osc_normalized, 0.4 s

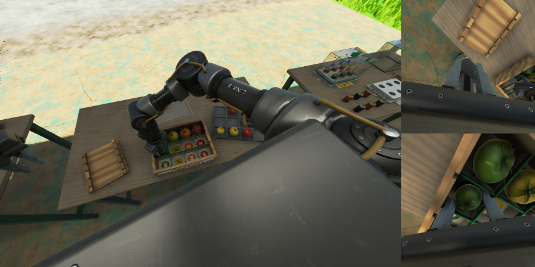R 458 19 55, 0 0 -100, 56 -83 0, 53. L 461 370 307, 0 0 -100, 40 -92 0, 26. Base. Head -28 59. Camera 110 -31 711, 45 -23 -86, -46 -89 0

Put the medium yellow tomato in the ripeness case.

[-0.019, -0.116, 0.372, 0.000, 0.000, 0.000, 0.03, 0.000, 0.000, 0.000, 0.000, 0.000, 0.000, 0.52, 0.000, 0.000, 0.000, 0.000, 0.000]
